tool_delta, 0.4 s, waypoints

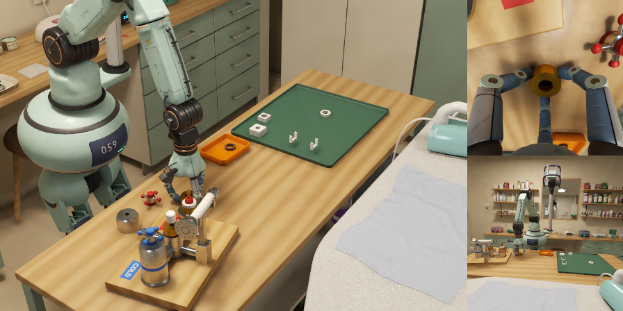R -140 977 1324, 0 100 0, -43 0 90, 43, tips 0 -30 147, 26 15 147, -25 14 147. Base. Camera 996, -1 54 84, 100 2 0

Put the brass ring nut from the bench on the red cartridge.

R500500498500500500484t500512496i485491494m514492494 B500500500
